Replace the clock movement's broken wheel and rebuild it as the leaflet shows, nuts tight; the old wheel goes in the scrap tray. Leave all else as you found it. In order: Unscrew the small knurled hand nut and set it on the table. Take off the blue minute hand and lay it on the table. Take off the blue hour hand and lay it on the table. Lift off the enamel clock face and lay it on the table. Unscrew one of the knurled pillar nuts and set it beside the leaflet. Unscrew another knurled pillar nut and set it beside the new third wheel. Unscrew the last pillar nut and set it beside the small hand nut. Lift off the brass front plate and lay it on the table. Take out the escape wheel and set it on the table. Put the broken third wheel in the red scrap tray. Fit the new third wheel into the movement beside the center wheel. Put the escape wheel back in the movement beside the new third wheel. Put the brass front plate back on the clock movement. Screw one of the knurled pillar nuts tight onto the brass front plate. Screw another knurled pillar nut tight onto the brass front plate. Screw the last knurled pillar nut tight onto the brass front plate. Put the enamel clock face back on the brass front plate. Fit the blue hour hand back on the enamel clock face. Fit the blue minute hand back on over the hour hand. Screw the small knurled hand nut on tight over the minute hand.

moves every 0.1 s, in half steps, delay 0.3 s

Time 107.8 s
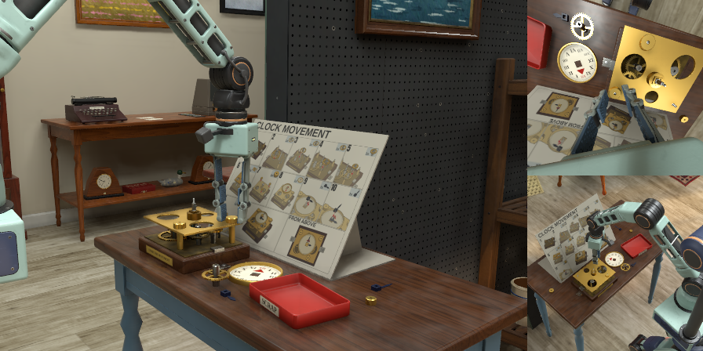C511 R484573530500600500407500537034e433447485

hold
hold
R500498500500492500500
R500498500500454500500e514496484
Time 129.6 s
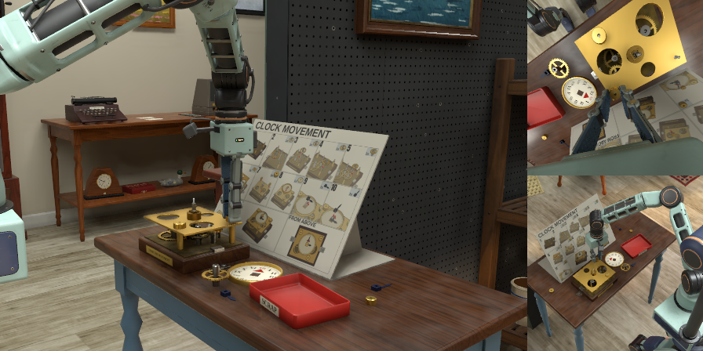C511 R484572529500600500460500592023e471465451

hold
hold
R498500498500508500500
R498500498500548500500
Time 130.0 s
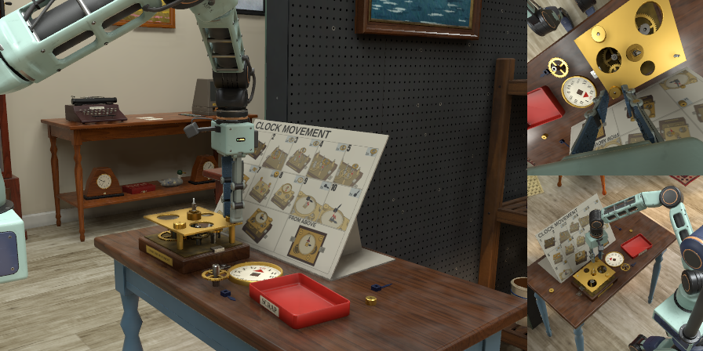C511 R484572530500600500460500592032e471465451

R500500500500588500500e482480515
R500500502500608500500
R500500500500610502500
R498498500500610502500
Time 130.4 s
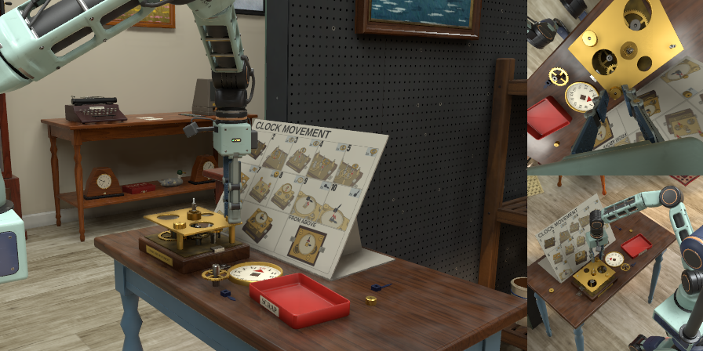C511 R484572529500600500484500599033e470464451

R500498500500610500500e477478520
R500500500500610500500
R500502500500610502500
R500500500500610502500
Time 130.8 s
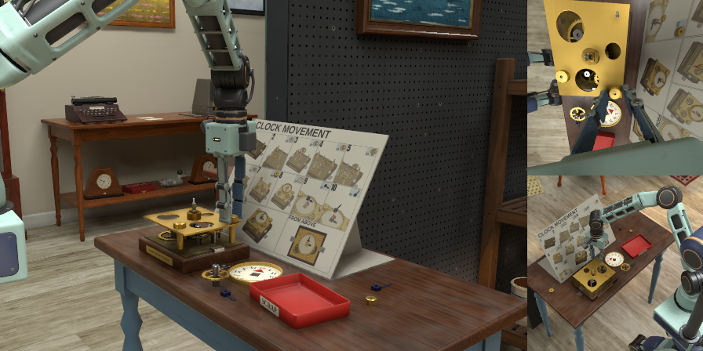C511 R484572530500600500564500577033e464458456

R500498500500608500500
R500498500500610500500
R500500500500610500500
R500500500500610502500e479488522
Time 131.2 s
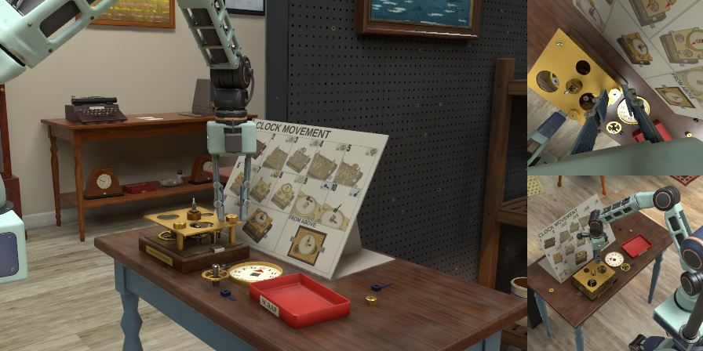C511 R484572529500600500600500504033e459453461

R500500500500610502500
R500500500500610500500
R498500502500608500500
R500500500500610500500
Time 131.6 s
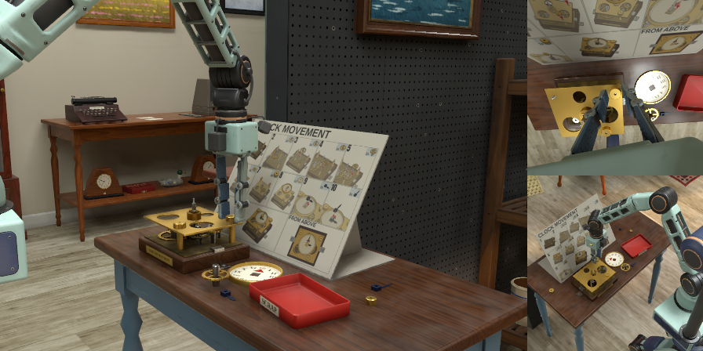C511 R484572530500600500569500427033e453450466

R502500500500608500500e479494518
R500500500500610500500
R500500500500610502500
R500500500502610500500
